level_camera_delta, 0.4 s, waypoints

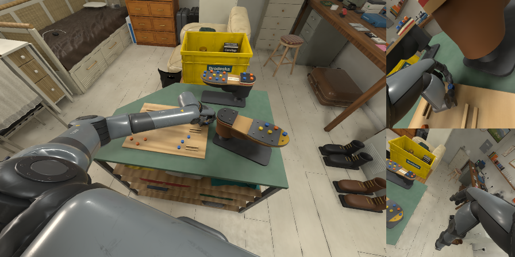R 477 85 229, 0 100 0, 36 0 93, 96, tips 17 -13 122, 29 106 123, 6 107 125, -18 107 121. L 73 620 508, 0 100 1, -84 1 -55, 5, tips 17 -29 108, 25 -58 109, 6 -44 75, -13 -40 67. Base. Head 21 53. Camera 1367, 0 79 61, 100 0 0

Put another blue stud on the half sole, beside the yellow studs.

R500500500 L500502500500500500495t501495498i500503498m500500495r500500495 B500500500
